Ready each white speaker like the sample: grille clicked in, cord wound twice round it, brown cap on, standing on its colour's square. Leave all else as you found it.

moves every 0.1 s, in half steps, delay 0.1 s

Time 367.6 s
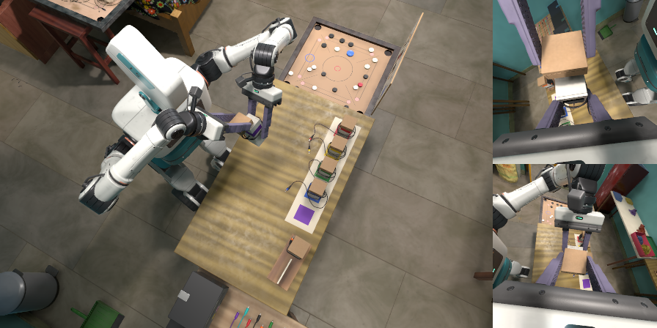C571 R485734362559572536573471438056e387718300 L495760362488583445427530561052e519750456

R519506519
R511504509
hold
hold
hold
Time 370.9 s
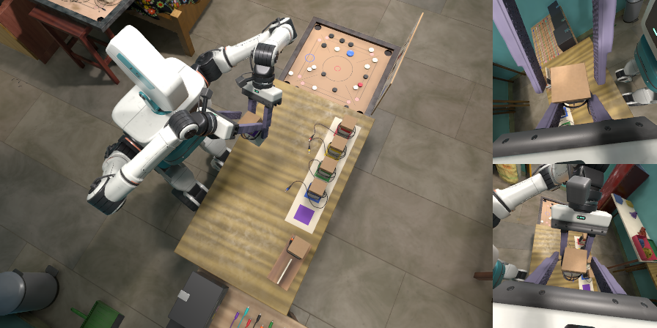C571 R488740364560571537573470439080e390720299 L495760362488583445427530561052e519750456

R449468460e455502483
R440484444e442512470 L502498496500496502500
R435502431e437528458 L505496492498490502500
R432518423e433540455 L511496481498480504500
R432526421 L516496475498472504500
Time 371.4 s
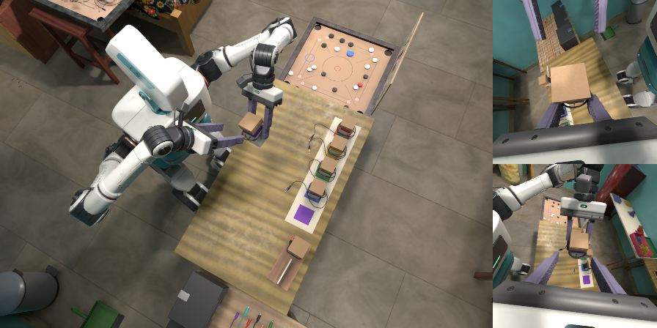C571 R474737350560571537573470438080e378723293 L496760360490582444423529557052e519750456

R436526424 L520494472498466506500
R443524434 L522494470499464508500
R458518453 L522492468498462506500e493476484
R476512472 L522492470496462506500e491474485
R489504487 L522492472496464506500
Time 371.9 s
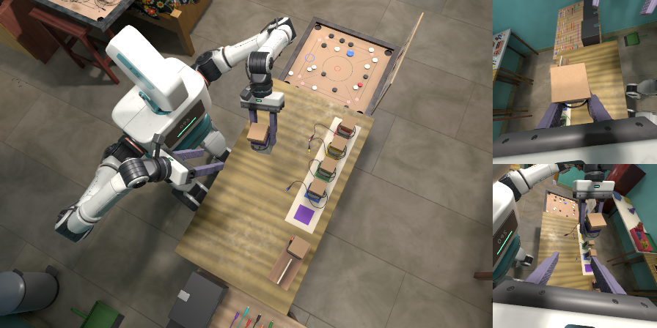C571 R459743332560570537573470439080e362736283 L501759352504582442407524528052e518745452

L522494470497464508500
L522494470499462508500
L522494470498462506500
L522494470496464506500
L522494472496464506500
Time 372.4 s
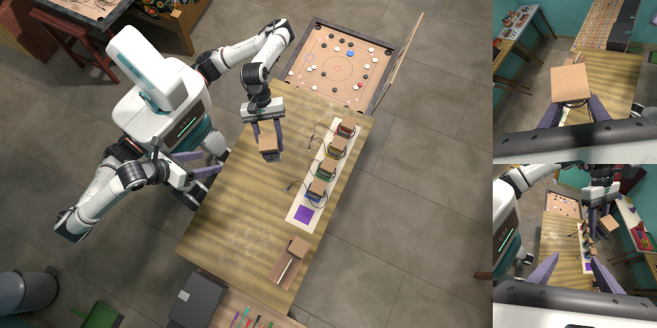C571 R459743331560571537573470439080e361737283 L508758344519581445402518492052e516739445

L522500472498462506500
L520508470498462506500
L522528466496464506500
L525550464496464506500
L529574460497464508500e499508462
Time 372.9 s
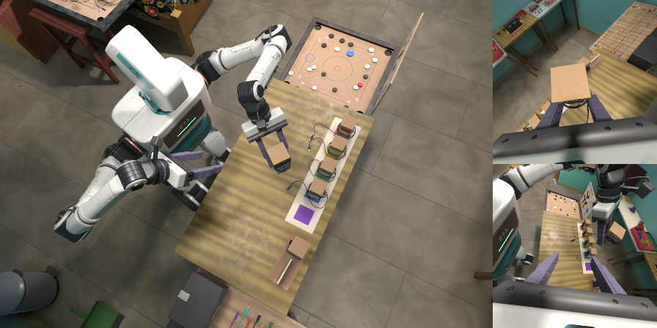C571 R459743332560571537573470439080e361737283 L514762335533582453410511458052e513734434

L529586458497464508500
L529590458496464506500
L527590458498462506500
L527590460498462506500
L527590460496464506500
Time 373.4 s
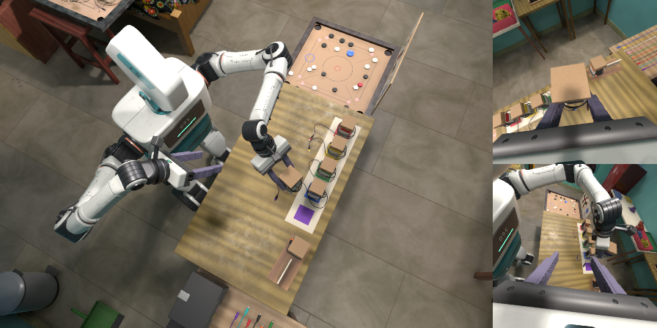C571 R459743332560571537573470439080e361737283 L522786323542584465430505428052e513739421

L525588462496466506500
L522586466496470504500
L514582475498480502500
L507580485498488502500
L504576496
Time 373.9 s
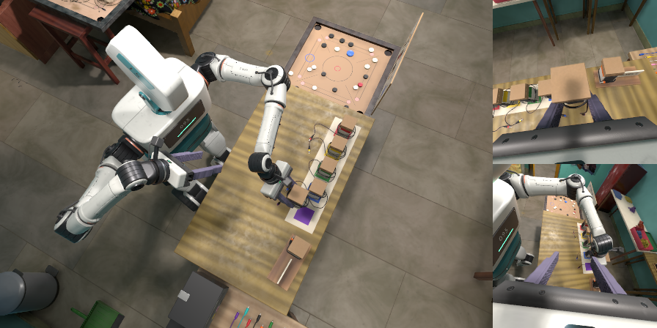C571 R459743331560571537573470439080e361737283 L528811315546586476452501412052e511750406

L502574500e506526494
L506570498
L511564491
L523560488
L531556484
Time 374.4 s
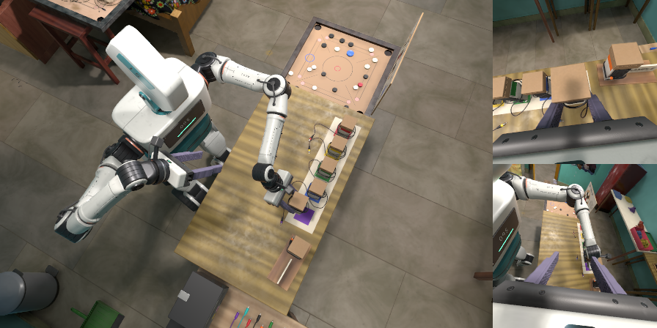C571 R459743331560571537573470439080e361737283 L530831313545586476453500412052e513759403

L533552482
L531548484
L525542488
L517534491
L508522495
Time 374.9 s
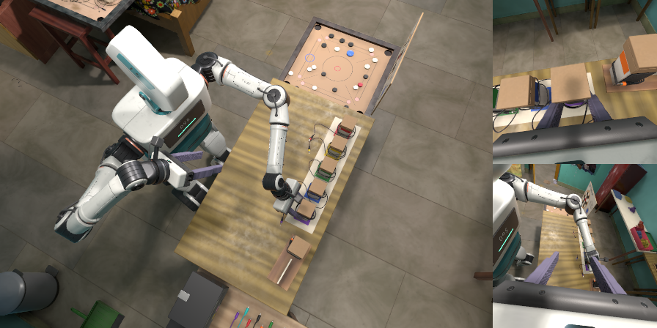C571 R459743332560571537573470439080e361737283 L539846309545586476453500412052e512770398

L502510498
hold
L500500500
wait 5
L500496500
hold
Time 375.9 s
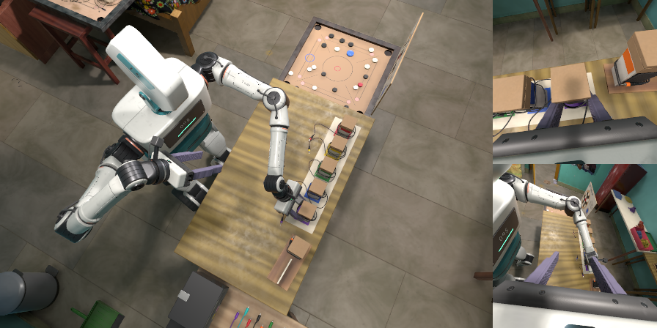C571 R459743332560571537573470439080e361737283 L539847308545586476453500412052e512771398

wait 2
L498500500
L498504500
L498508502
L500510502
L500508500
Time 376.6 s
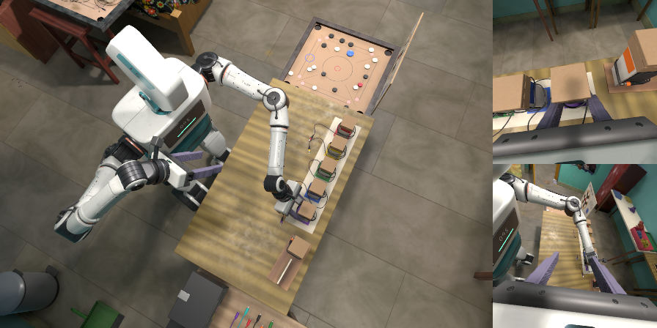C571 R459743332560571537573470439080e361737283 L539848309545586476453500412052e512771398

L500504500
hold
hold
L500504500500500500530
R500500500
hold
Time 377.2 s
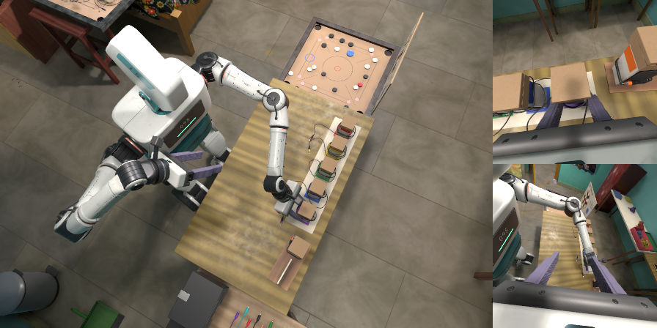C571 R459743332560571537573470439080e361737283 L539849309546585476453500412052e512771397

L500504500
hold
hold
L498496500
L494490502
